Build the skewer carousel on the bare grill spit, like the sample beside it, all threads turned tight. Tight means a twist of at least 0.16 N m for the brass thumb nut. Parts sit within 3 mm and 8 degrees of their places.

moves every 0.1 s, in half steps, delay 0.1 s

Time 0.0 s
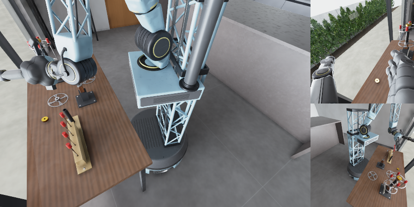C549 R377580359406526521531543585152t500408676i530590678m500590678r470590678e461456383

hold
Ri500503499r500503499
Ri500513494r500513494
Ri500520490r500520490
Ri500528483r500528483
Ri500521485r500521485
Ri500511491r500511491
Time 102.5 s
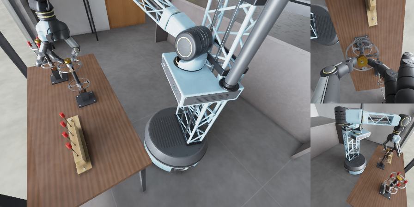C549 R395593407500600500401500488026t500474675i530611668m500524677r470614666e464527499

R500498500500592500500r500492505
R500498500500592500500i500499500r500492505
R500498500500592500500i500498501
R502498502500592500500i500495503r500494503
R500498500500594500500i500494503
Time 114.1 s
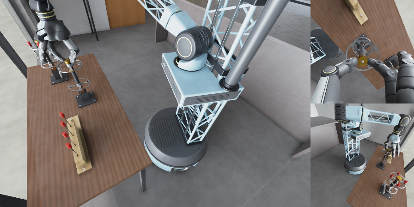C549 R396593407500600500405500532026t500475675i530603673m500524677r470602673e467520497

R502498500500594500500
R500500500500594500500i500503498r500497501
R500498500500594500500i500504497r500497501
R500498500500596500500
R500498502500596500500
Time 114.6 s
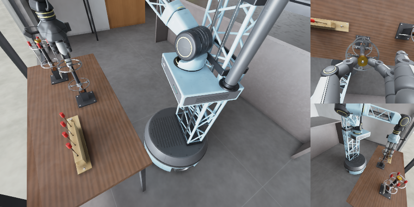C549 R396593407500600500459500591026t500475675i530602674m500524677r470595676e471507492

R500498502500596500500
R500500500500594500500
R500500500500596500500
R500498500500598500500
R500498500502598500500
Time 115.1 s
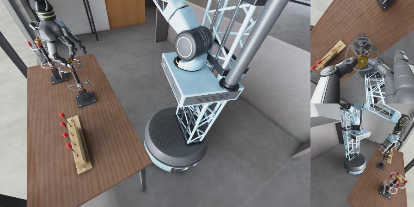C549 R396593407500600500533500594026t500475675i530602674m500524677r470594676e475497486

R502498502502598500500
R500498502500598500500
R500498502500600500500
R500498502500602500500
R502498500502604500500e518460453
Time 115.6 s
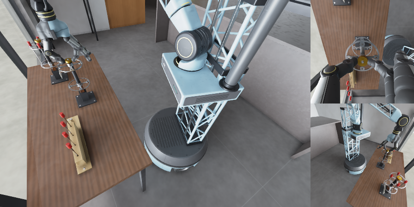C549 R395593407500600500596500526026t500475675i530602674m500524677r470594676e481482472

R502498500500604500500
R500500500500604500500
R500498502500604500500
R500498500502602500500
R502498500500602500500
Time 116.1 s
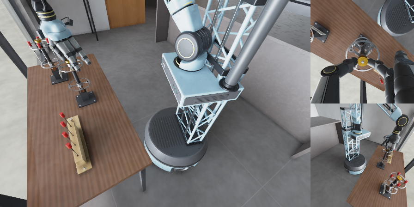C549 R395593407500600500579500439026t500475675i530602674m500524677r470594676e485473459

R502498500500600500500
R502498502500600500500
R500498502502598498500
R500498500502598498500
R500500500500600500500
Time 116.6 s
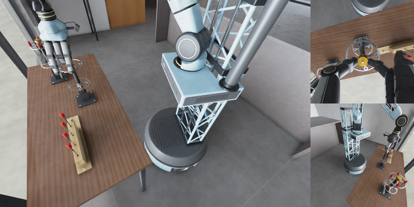C549 R396593407501600500504500400026t500475675i530602674m500524677r470594676e487468447

R502498500500600502500
R502498500502600500500
R500498500502598500500e503490468
R500498500500592500500
R502498502500560500500
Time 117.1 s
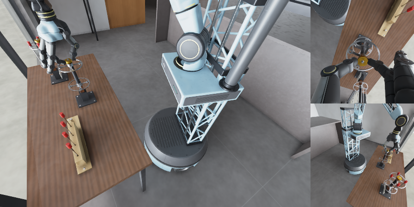C549 R395593407500600500426500433026t500475675i530602674m500524677r470594676e489464438

hold
hold
R500498500500500500500t500509497m500486496
Rt500505499m500491498r500499501
hold
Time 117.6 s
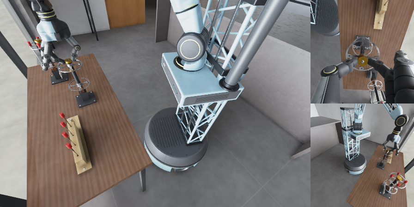C549 R395593407500600500414500448027t500475676i530602674m500525678r470594676e490464437

hold
Rt500503499i500503498m500495499r500500499
Rt500501500i500501500m500500499r500501499
Rt500500499m500501500
Rt500499500r500501500
Rm500501500
Rt500498500r500502499
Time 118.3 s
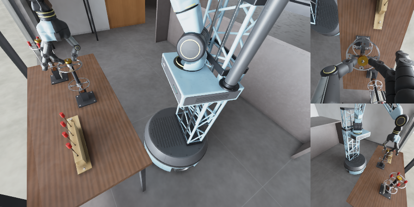C549 R395593407500600500414500448030t500474676i530602674m500527678r470595676e490464437

Rt500494500i500503498m500504500r500505498
Rt500495500
Ri500510493m500502500r500513493
Ri500514490r500516490
R500500500500480500500t500499500i500513490r500516490
R500500500500444500500i500512491r500514490
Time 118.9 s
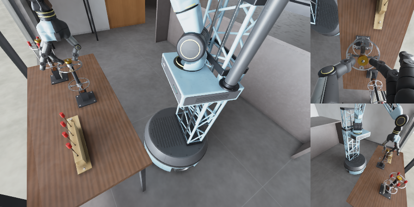C549 R395593407500600500414500448038t500469676i530611668m500530678r470608670e490464437

R500500500500414500500i500508493r500510492
R500500500500404500500r500507494
R500500500500402500500i500503498
R500500500500400500500
R500500500500400500500r500501499e492518547
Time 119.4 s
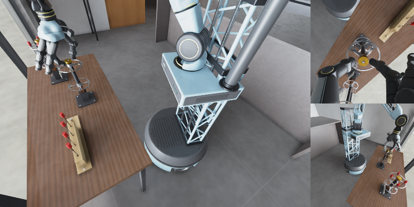C549 R395593407500600500475500403039t500468676i530624657m500530678r470624658e488467445

R500502500498400500500r500501499
R500502502498402500500
R500500500500402500500
R500498498500400500500
R500500498500398500500
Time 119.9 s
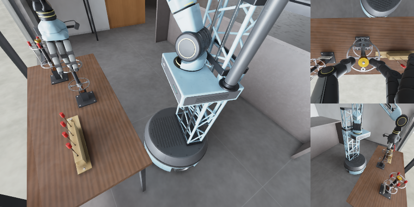C549 R396593407500600500551500414039t500468676i530625657m500530678r470624657e486471455

R500500500500396500500
R500502500500396500500
R500500500500396500500
R500500500500398500500e482544557
R500500498500400500500
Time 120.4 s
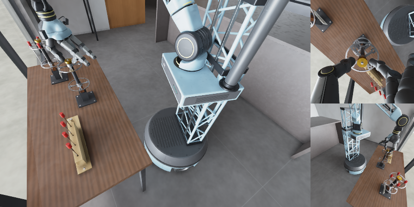C549 R395593407500600500600500498039t500468676i530625657m500530678r470625657e482481470

R500502500498402500500
R498502500498402500500
R500500500500402500500
R500500498500400500500
R500500498500400500500
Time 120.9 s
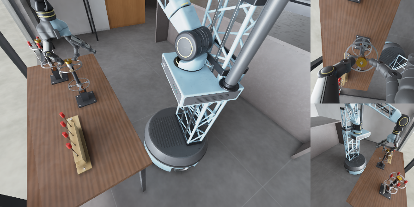C549 R395593407500600500566500575039t500468676i530625657m500530678r470625657e477493483

R500502500500402500500
R500502498500404500500
R500500498500406500500
R500500500500406500500
R500500500500406500500
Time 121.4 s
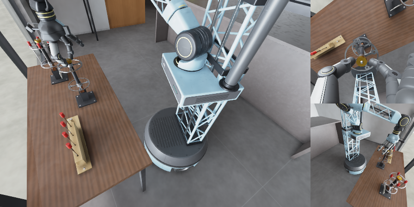C549 R395593407500600500486500599039t500468676i530625657m500530678r470625657e472506491

R500502498500406500500
R500500498498408500500
R502500500498408500500
R502500502500408500500
R500500500500408500500
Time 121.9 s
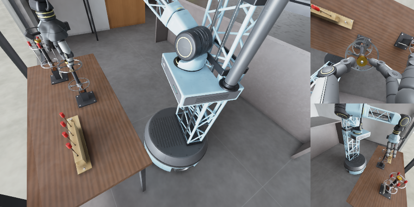C549 R395593407500600500422500563039t500468676i530625657m500530678r470625657e468516496

R500500498500408500500e481552514
R500500498500408500500
R500502500500408500500
R500500500500408500500
R500500500500410500500
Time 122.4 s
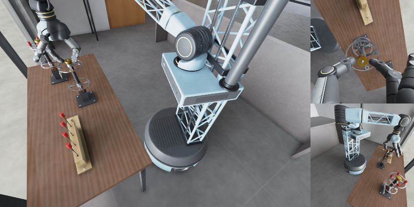C549 R396593407500600500402500479039t500468676i530625657m500530678r470625657e464530500

R500500498500432500500
R500500498500466500500
hold
hold
hold
